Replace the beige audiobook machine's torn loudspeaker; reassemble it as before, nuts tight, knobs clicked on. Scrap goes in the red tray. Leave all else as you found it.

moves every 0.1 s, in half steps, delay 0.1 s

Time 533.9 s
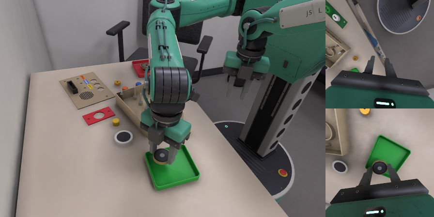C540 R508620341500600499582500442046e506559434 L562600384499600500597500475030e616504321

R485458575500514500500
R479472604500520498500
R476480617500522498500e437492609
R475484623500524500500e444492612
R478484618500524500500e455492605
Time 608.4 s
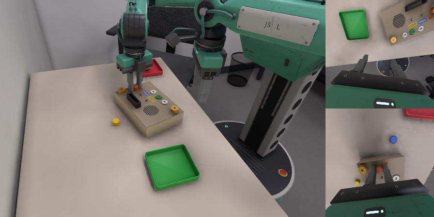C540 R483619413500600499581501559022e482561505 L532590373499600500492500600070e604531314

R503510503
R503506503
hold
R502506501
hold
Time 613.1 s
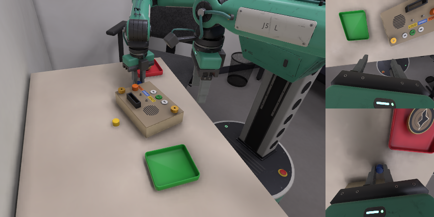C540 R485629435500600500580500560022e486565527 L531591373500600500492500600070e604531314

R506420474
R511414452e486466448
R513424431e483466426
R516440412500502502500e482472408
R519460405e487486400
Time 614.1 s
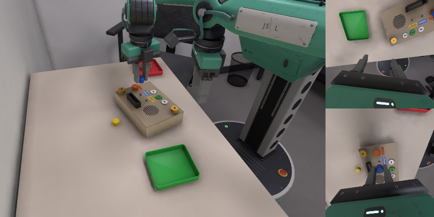C540 R489606405500600501581499558022e482555497 L531591373500600500492500600070e604531314

R502502500498500500500
hold
hold
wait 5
R500510502
R500526502
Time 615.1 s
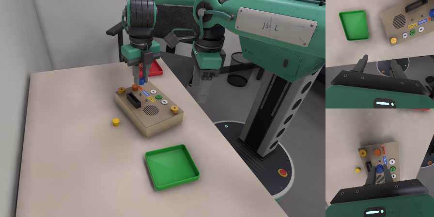C540 R489607405500600500581500558022e482556497 L531591373500600500492500600070e604531314

R500542500
R500546500
R502542500
R502532501
R502528500
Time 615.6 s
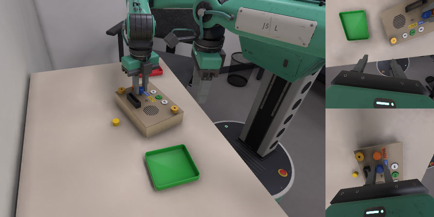C540 R489617405500600500581500558022e482561497 L531591373500600500492500600070e604531314

R502526501
R502534501
R500542502
R500544502e501514496
R500540502
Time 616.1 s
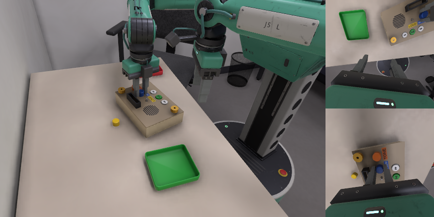C540 R489619405499600500581501558022e482563497 L532590373499600500492500600070e604531314

R500524502
R500508502
R502504501
hold
hold
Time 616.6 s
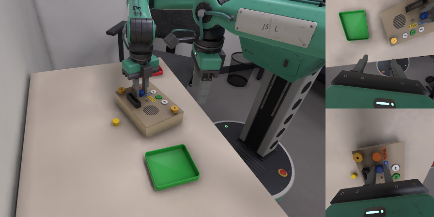C540 R489619405500600500581500558022e482562497 L531591373500600500492500600070e604532314

hold
R502498501500500500500
hold
hold
hold
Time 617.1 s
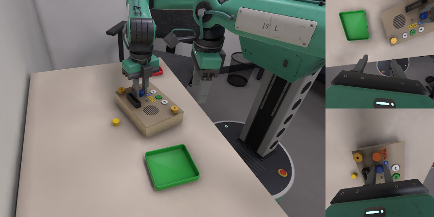C540 R489619405500600500581501558022e482562497 L531591373500600500492500600070e604531314

R502498500500500500513
hold
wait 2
R502498501
R502488501
R500476502502500500500
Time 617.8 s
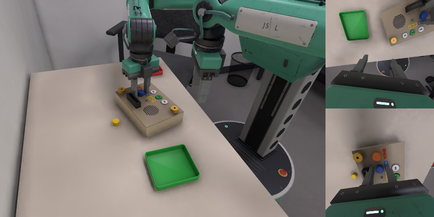C540 R489619405500600500581500558035e482562497 L531591373500600500492500600070e604531314

R496460493
R489452480
R471456455
R453470429500498500500
R440492411
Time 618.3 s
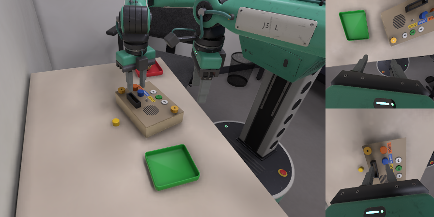C540 R485609399500600500581500558035e482558492 L531591373500600500492500600070e604531314

R439512407498498500500e516504402
R450544426499498502500e518518418
R466570451499498502500e515532443
R482572475e510534465
R492552492
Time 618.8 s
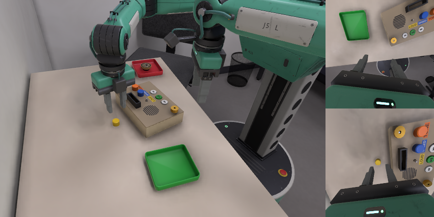C540 R472619380501600500580499560035e486560472 L531591373500600500492500600070e604531314

R500524498
R502510501
hold
hold
R502510501
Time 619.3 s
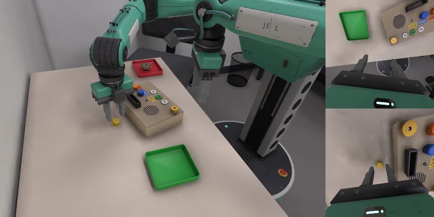C540 R471624379500600500580500560035e486564471 L531591373500600500492500600070e604531314

R502524501
R500532502
R500530500
R502518501
R502504501 L502498501
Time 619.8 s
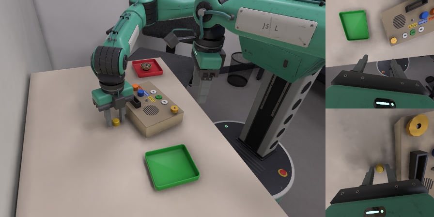C540 R471631379500600500580500560035e487567471 L531591373500600500492500600070e604531314

hold
hold
R502498501500500500465
hold
hold
hold
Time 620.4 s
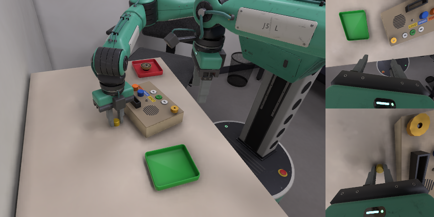C540 R472631379500600500580500560022e487567471 L531591373500600500492500600070e604531314

R500496502
R500482502
R502464500
R502446501
R505436503
R510434508e497464505
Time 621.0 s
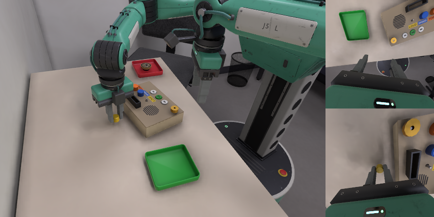C540 R472625379500600500580500560022e486565471 L531591373500600500492500600070e604531314

R520436516
R545446533
R567456550500502500500
R585468564
R588478568500502500500e489492558
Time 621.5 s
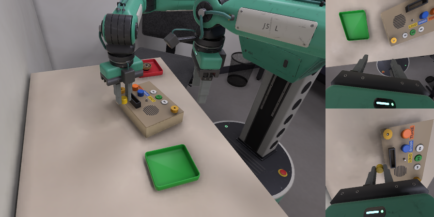C540 R480610385499600500580501559022e484557478 L531591373500600500492500600070e604531314

R572488553501502498500
R547492534501502498500
R524498517
hold
hold
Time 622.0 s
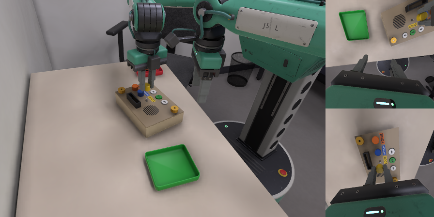C540 R495607397500600500581500558022e483556489 L531591373500600500492500600070e604531314

hold
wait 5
R500512500
R500526500
R500542500
R502546500
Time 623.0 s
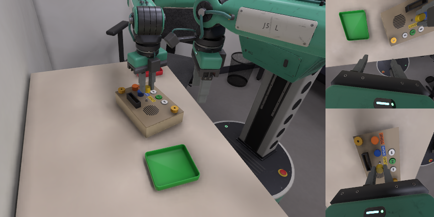C540 R495610397500600500581500558022e483558489 L531591373500600500492500600070e604531314

R502542500
R502532500
R502528500
R502528501
R500536500
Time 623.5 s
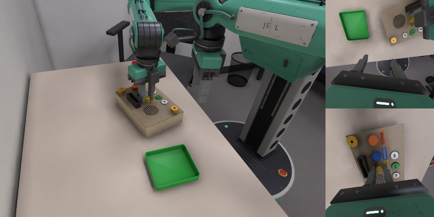C540 R495619397500600500581500558022e483563488 L532590373500600500492500600070e604531314

R500544500
R500546500
R500542500e501510496
R500526502e500504500
R500510502
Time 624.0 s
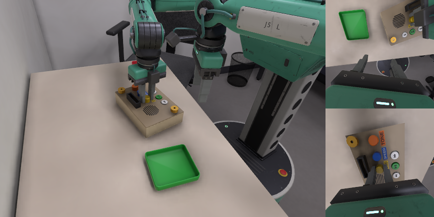C540 R495619397500600499581501558022e483562488 L532591373499600500492500600070e604532314

R502506501
hold
R502504500
hold
R502498500
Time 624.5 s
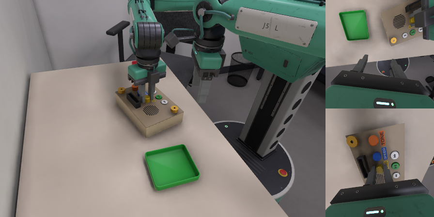C540 R495619397500600500581500558022e483562488 L531591373500600500492500600070e604531314

hold
hold
R502498501
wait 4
R502498501500500500510
R502498501500500500507
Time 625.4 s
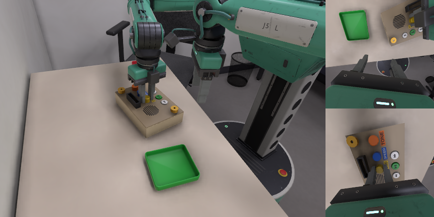C540 R495619397500600500581500558022e483562489 L531591373500600500492500600070e604531314

hold
R502488500
R500474500
R500460502
R502454501
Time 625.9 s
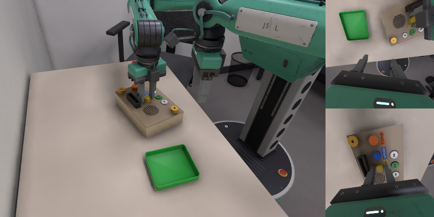C540 R495617397500600500581500558029e483561489 L531591373500600500492500600070e604531314

R502462501
hold
hold
hold
R502498500500500500540
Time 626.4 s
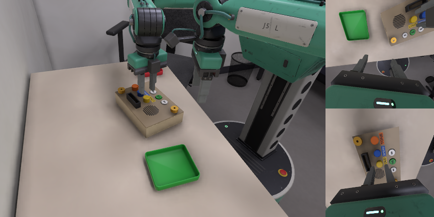C540 R495610397500600500581500558029e483558489 L531591373500600500492500600070e604531314

R507490503500500500540
R512478509500500500531
R524460517
R534444523
R539434526
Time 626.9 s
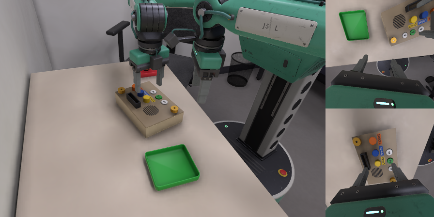C540 R497606399500600500581500558070e482556490 L531591373500600500492500600070e604531314

R537436526e500468510
R529452520e501472506
R519470512
R510488506502500500500
hold
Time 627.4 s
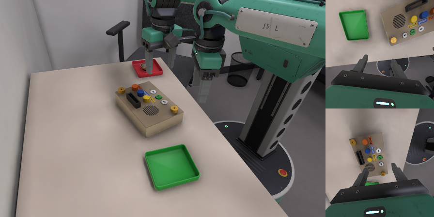C540 R505593404500600500581500558070e482549493 L532591373500600500492500600070e604532314

R502498501
hold
hold
hold
hold
